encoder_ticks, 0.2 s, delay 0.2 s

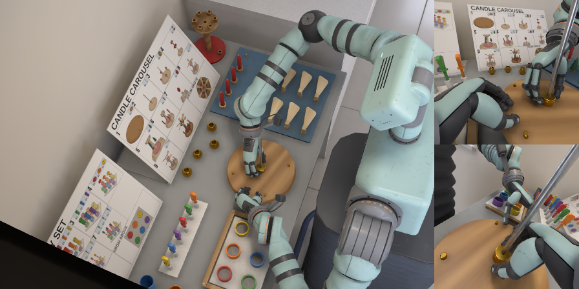R joints 68 39 -86 92 121 -48 -17, 365 -10 838, -35 1 -94, 10 99 -2, 32, tips 12 17 105, 18 61 105, 4 62 105. L joints 5 40 -39 122 33 -45 81, 360 78 839, 1 -70 -72, -100 0 -1, 16, tips 13 -25 105, 18 -54 105, 3 -54 105. Torso joints 288. Base. Camera 105 699 2453, 23 -41 -89, -93 -35 -8
2819,2488,1066,3092,3428,1496,1857,32,12,17,105,18,61,105,4,62,105,2110,2504,1607,3432,2420,1532,2973,16,13,-25,105,18,-54,105,3,-54,105,288,0,0,2048

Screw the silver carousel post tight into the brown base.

2871,2263,1096,2786,3714,938,1506,32,12,18,105,18,60,105,3,64,106,2110,2502,1604,3426,2421,1532,2973,18,13,-25,105,18,-53,106,2,-57,107,287,0,0,2048
